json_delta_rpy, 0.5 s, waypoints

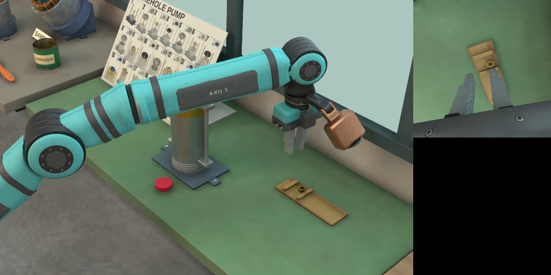R 967 -400 928, 0 0 -100, 100 -5 0, 22. Camera 85 -1229 1779, 50 66 -57, 80 -60 0

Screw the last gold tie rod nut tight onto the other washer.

{"arm": {"position": {"x": 13.1, "y": -26.3, "z": -90.5}, "rotation": {"roll": 0.0, "pitch": -0.1, "yaw": 5.7}}}
